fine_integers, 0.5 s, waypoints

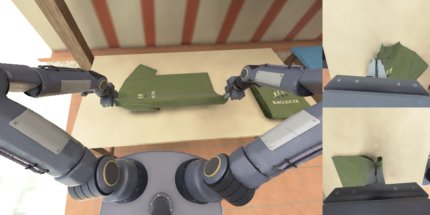R 480 -365 138, 22 2 -97, -97 -7 -22, 3. L 434 263 138, 22 2 -98, 97 7 22, 4. Base. Camera 41 0 731, 52 0 -86, 1 -100 0
47969,-36495,13803,-21694,20205,-2226,334,43392,26289,13777,20358,21775,2450,391,0,0,0

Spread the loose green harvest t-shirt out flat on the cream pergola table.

44850,-36717,10557,-21471,19992,-2620,0,40244,26083,10490,20121,21486,3015,0,0,0,0
